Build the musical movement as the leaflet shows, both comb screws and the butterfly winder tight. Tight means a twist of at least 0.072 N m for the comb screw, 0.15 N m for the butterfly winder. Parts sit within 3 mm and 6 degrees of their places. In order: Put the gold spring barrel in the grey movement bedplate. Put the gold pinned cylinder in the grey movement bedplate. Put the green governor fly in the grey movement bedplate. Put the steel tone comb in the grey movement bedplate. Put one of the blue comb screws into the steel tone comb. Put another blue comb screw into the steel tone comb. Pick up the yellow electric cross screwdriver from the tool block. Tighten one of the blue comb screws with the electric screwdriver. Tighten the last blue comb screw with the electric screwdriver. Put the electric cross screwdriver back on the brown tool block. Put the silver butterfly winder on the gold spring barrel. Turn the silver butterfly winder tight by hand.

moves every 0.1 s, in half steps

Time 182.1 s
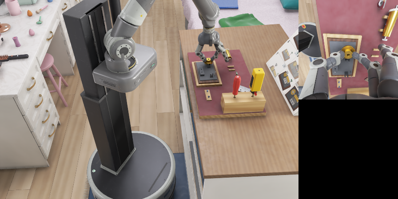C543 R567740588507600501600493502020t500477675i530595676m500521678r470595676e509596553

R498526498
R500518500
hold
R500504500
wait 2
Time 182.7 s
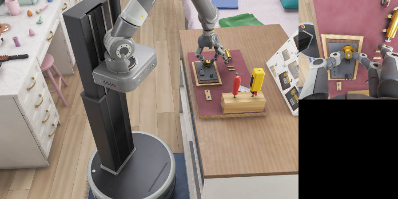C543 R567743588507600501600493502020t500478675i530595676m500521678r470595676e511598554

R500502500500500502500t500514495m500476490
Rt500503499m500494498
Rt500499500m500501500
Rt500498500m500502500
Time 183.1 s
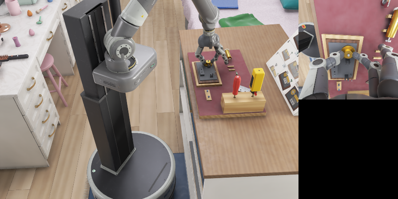C543 R567743589506600501600494502025t500475675i530595676m500523678r470595676e512598554

Rt500497500m500503500
R500502498t500495500i500504498m500505500r500504498
Rt500490500i500516492m500509500r500515492
Rt500492500i500517491m500507500r500517491
Rt500496500i500516490m500504500r500516490
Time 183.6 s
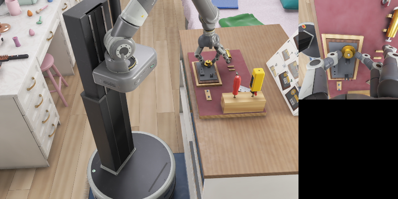C543 R567743588506600501600494502040t500468675i530608670m500531678r470608670e512598553

R500498500i500513490r500515489
R500484500i500512490r500512491
R500468502i500509493
R510452508r500503497
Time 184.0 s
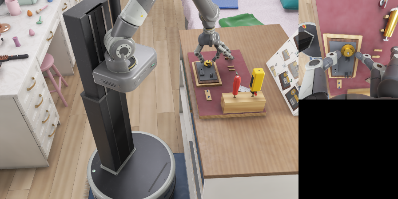C543 R567739588506600501600494502042t500467675i530623659m500532678r470623658e509596552

R524448518
R552472537499500504500r500503497
R580498555499502506500
R594514565499502506500
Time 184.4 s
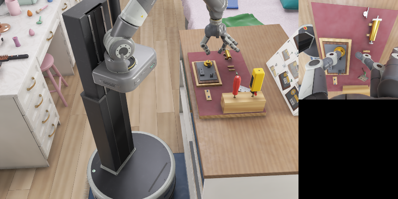C543 R578731596504600501600496501042t500467675i530624657m500532678r470622660e513599554

R595514567499500504500r500505496
R590516562500500502500
R578522554500502502500r500502498
R549530533
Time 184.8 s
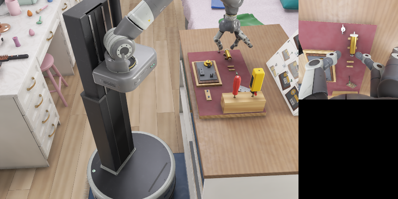C543 R597735610499600500600501501042t500467675i530624657m500532678r470625656e527617563

R521532514
R504520501
R500508498
hold
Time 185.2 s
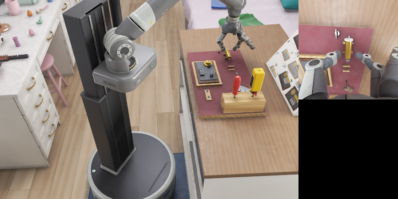C543 R600739612500600500600500501042t500467675i530624657m500532678r470625657e529622565

R500502500500500500500
hold
hold
R500514500
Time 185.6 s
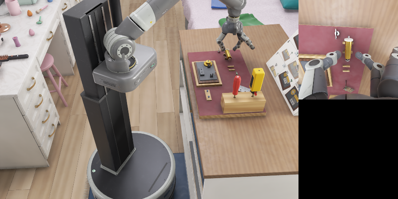C543 R600739612500600500600500501042t500467675i530624657m500532678r470625657e529622565

R500528498
R500538498
R500540500
R500532500
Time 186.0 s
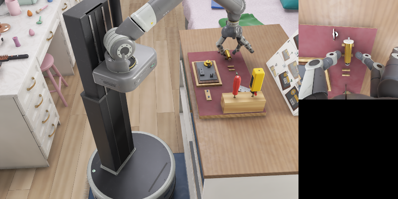C543 R600746612500600500600500500042t500467675i530624657m500532678r470625657e531625566

R498520500t500503500m500496500
R500510500t500511500m500488500
R500506500m500488500
Rt500511500m500489500
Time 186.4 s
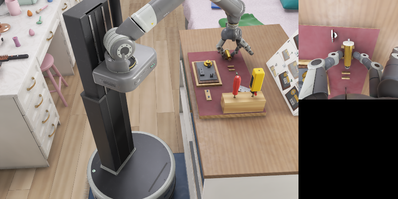C543 R600749612500600500600500501026t500474676i530624657m500523678r470625657e532627566

Rt500502500m500495499r500499501
Rt500508497i500497502m500486494r500495504
Rt500515493i500494505m500475488r500493506
Rt500520492i500493506m500471486r500493506
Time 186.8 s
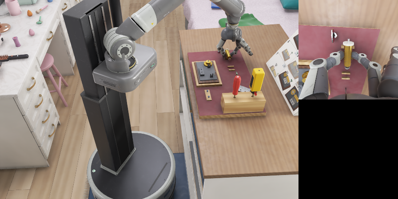C543 R600749612500600500600500501018t500477675i530621660m500518677r470621660e532627566

R500494498i500492506r500492506
R500478498i500492506m500471486r500492506
R495464495500488500500i500492506r500492506
R487456484500464500500i500492505r500492505
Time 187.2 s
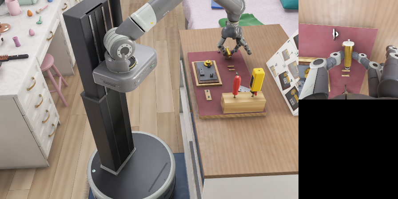C543 R600745611500600500600500504017t500478675i530612667m500518677r470612667e531624565

R478460474500442500500i500492505m500471487r500492505
R473476465500426500500r500493504
R470490461500418502500i500494503r500493504
R468496462500416502500
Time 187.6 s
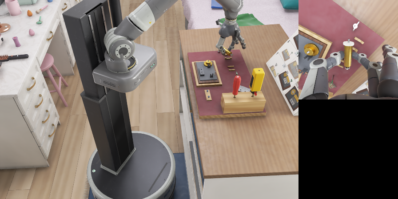C543 R594738604500600500583500556017t500478675i530604672m500518677r470603673e529615556

R468494462500416500500t500519492i500495503r500495502
R467494460498416500500i500495502
R467494460498414502500r500497501
R470494461500414502500r500497501
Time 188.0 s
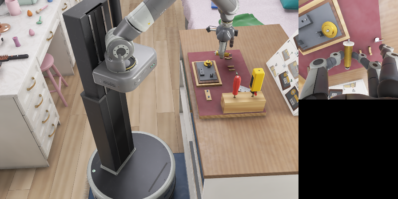C543 R587737596500600500530500595017t500478675i530597675m500518677r470597675e527609545

R470496461500414500500i500498501
R468494462498416500500
R466494462498416502500
R468494462500416502500
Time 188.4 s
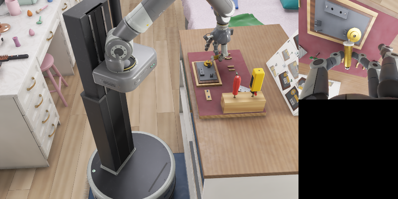C543 R580735587500600500465500594017t500478675i530595676m500518677r470595676e524605535

R469496459500414500500
R469496459500414500500
R468494462500416502500
R468494462498416502500
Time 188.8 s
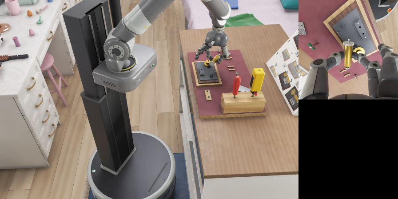C543 R573734578500600500414500551017t500478675i530595676m500518677r470595676e521602524

R470500463498420500500
R474512471500432500500
R482522479500452500500
R492530489500478502500
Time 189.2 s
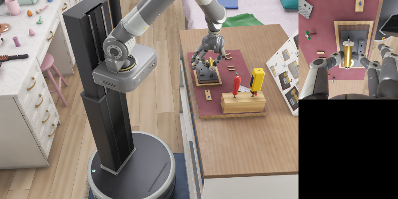C543 R567735571500600500400500501017t500478675i530595676m500518677r470595676e519601517

R500528498
R502516502500502500500
R500504500
hold
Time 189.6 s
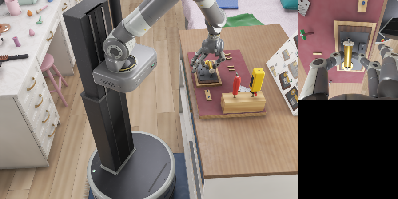C543 R567739571500600500400500499017t500478675i530595676m500518677r470595676e521603517

hold
R500506500498500500500
R498510498
R498512498
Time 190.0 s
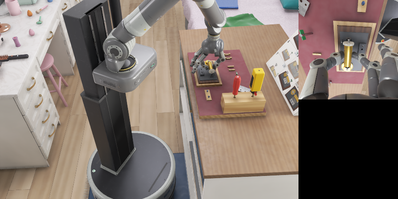C543 R567740571500600499400500499017t500478675i530595676m500518677r470595676e521603518

R500512500
R500512500
R500512500
R500512500
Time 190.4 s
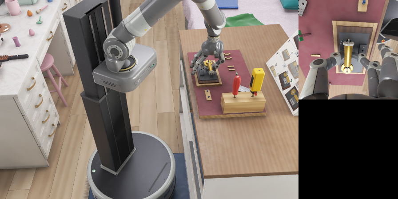C543 R567742571500600499400500500017t500478675i530595676m500518677r470595676e523604518

R500512500
hold
hold
hold
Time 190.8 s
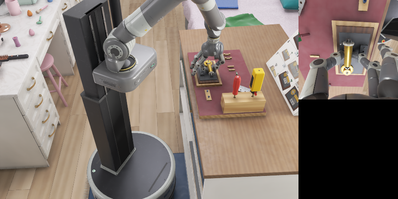C543 R567744571500600499400500500017t500478675i530595676m500518677r470595676e524605518

Rt500510497m500485495
Rt500501500m500499500
R500500500t500498500m500501500
Rt500497500m500502500
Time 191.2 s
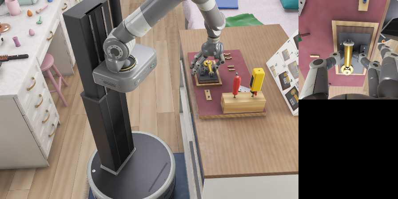C543 R567743571500600499400500500022t500476675i530595676m500521678r470595676e523605518

Rt500497499m500503499
Rt500497499m500503499
Rt500498500i500502499m500503500r500502499
Rt500498501i500515492m500503501r500514492
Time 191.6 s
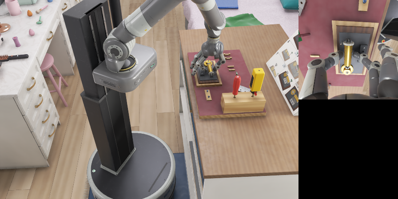C543 R567743571500600499400500500027t500473675i530596676m500524677r470596675e523605518

R500500500t500498501i500519489m500503501r500517491
R500488500i500518489r500516490
R500474498i500513491m500502500r500512492
R509464496i500510493r500511492
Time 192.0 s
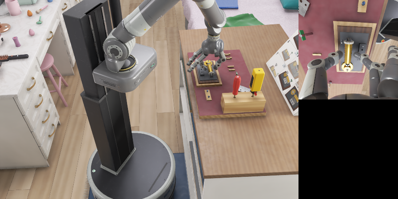C543 R567739571500600499400500500031t500472676i530618663m500526678r470616664e521603518

R525458491t500504500i500508493m500497500r500511492
R555470481499498504500t500505499i500503497m500492498r500505496
R582488469499500506500t500502500i500503497m500497500r500503497
R595496465501500506500t500506498i500503497m500491497r500499501
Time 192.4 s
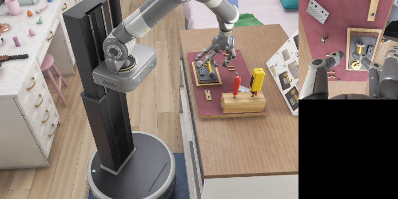C543 R581733566497600499400497499023t500475675i530620661m500521677r470623658e523605515

R595496465501500506500t500513496i500500499m500482494r500493506
R587496468501500504500t500502500i500504496m500497500r500501500
R577502475500500502500t500496502i500508493m500508503
R547512482
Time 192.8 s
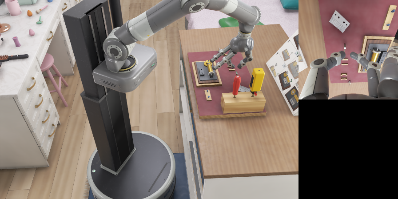C543 R599732559493600500400493499016t500478675i530621660m500518677r470623658e531615513

R521522492500500500500i500505496
R506516499i500502498r500501499
hold
hold
